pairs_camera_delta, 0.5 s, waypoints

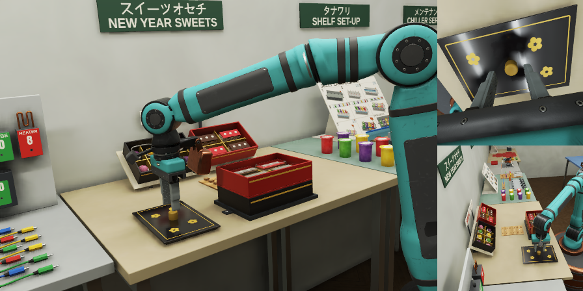R -121 146 1002, 7 97 22, -52 -15 84, 44. Camera 1246, -7 -97 -22

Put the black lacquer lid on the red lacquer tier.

position x=+4 y=+28 z=+10 rotation rx=-0.1 ry=+0.9 rz=+0.1
